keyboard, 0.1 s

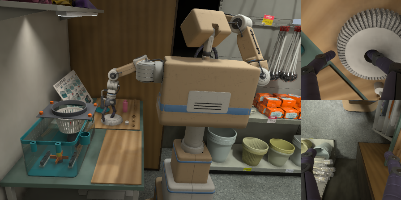R 379 237 1404, 0 100 0, -100 0 -5, 126, tips 0 -74 146, 0 74 147. L -237 671 1307, -10 98 -16, 54 19 82, 60, tips 0 39 146, 0 -38 147. Base. Camera 711, 3 37 93, 100 -7 0

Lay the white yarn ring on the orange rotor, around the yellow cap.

-
